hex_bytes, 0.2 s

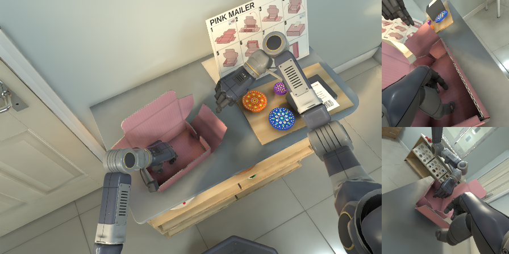R 68 777 470, -32 95 -8, -73 -29 -61, 26, tips 15 18 125, 15 75 125, 6 43 74, -10 40 66, -21 39 60. L -131 899 319, -1 100 0, -77 -1 -64, 19, tips 16 -20 124, 16 -65 124, 6 -43 73, -10 -41 64, -21 -39 58. Base. Camera 915, -5 89 46, 100 6 0

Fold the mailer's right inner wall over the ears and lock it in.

80978E8008338017F5CBB8068437F38077B87F3800800800800800800800800800800800800800800800C73800800800800800800800800800800800800800800800800800800
